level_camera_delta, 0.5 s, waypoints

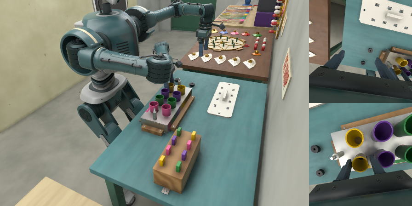R 53 552 946, 18 98 -8, -44 1 -90, 53. L 250 432 1119, 1 100 1, -45 1 -90, 92. Base. Camera 627, -3 57 82, 100 5 0

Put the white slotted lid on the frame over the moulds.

R497464486500500500500 L525529450500499500500
